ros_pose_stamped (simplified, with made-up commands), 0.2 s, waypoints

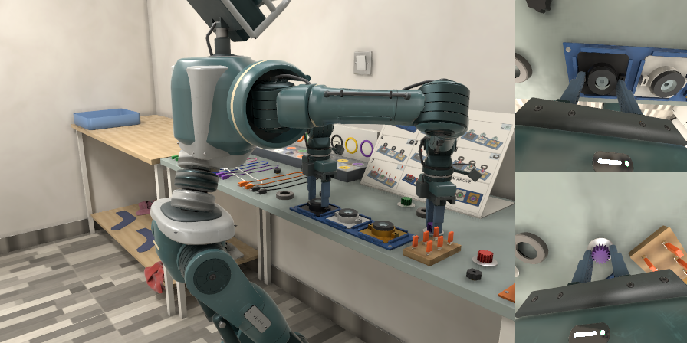R 460 -279 21, 1 0 -100, -40 -92 -1, 30. L 297 -7 37, 0 0 -100, 1 -100 0, 56. Base. Camera -372 -1037 456, 41 87 -26, 90 -43 -3
right_pose: {position: {x: 0.4597, y: -0.2794, z: 0.0211}, orientation: {x: -0.979, y: 0.204, z: -0.004, w: 0.002}}
right_gripper: {position: 0.0303}
left_pose: {position: {x: 0.2971, y: -0.0073, z: 0.0371}, orientation: {x: -1.000, y: -0.004, z: 0.002, w: 0.002}}
left_gripper: {position: 0.0556}
base: {forward: 0.0000, left: 0.0000, turn_left: 0.000}

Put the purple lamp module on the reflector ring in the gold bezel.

right_pose: {position: {x: 0.4596, y: -0.2793, z: 0.0219}, orientation: {x: -0.979, y: 0.204, z: -0.002, w: 0.004}}
right_gripper: {position: 0.0247}
left_pose: {position: {x: 0.2971, y: -0.0075, z: 0.0368}, orientation: {x: -1.000, y: -0.006, z: 0.001, w: 0.004}}
left_gripper: {position: 0.0557}
base: {forward: 0.0001, left: -0.0002, turn_left: 0.000}
